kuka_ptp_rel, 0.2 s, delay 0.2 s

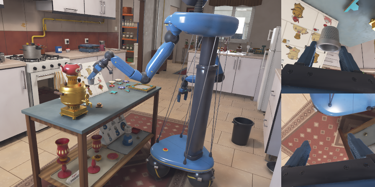R joints -12 -35 118 -1 -81 12, 208 -188 662, 5 0 -100, 0 100 0, 94. L joints 59 25 103 9 -89 -13, 407 706 956, 47 44 -77, -68 73 0, 58. Torso joints 608. Base. Camera -1014 1444 1330, 72 -63 -30, -65 -76 5

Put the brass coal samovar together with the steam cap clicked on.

R: PTP_REL {A1 -0.08, A2 0.00, A3 0.01, A4 -0.02, A5 -0.01, A6 0.08}
L: PTP_REL {A1 1.81, A2 4.99, A3 -1.33, A4 -0.36, A5 -3.01, A6 1.11}
L: GRIP(46.2)
